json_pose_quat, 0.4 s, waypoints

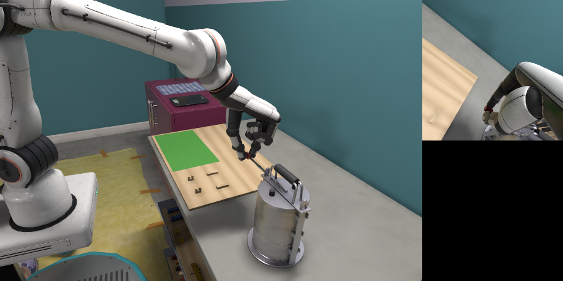R 620 -172 178, 1 -4 -100, 100 9 1, 0, tips 21 50 176, 23 79 178, 9 64 89, -14 61 80, -31 59 72. Base. Camera 348 -704 508, 27 85 -45, 95 -30 0
{"arm": {"position": [0.620, -0.172, 0.178], "rotation": [0.016, 0.676, 0.737, -0.010], "gripper": 0.000, "thumb": [0.021, 0.050, 0.176], "index": [0.023, 0.079, 0.178], "middle": [0.009, 0.064, 0.089], "ring": [-0.014, 0.061, 0.080], "little": [-0.031, 0.059, 0.072]}, "base": [0.000, 0.000, 0.000]}

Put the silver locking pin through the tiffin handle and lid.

{"arm": {"position": [0.624, -0.205, 0.178], "rotation": [0.017, 0.674, 0.739, -0.011], "thumb": [0.023, 0.066, 0.172], "index": [0.026, 0.065, 0.172], "ring": [-0.015, 0.060, 0.080], "little": [-0.030, 0.059, 0.073]}, "base": [0.000, -0.001, 0.000]}
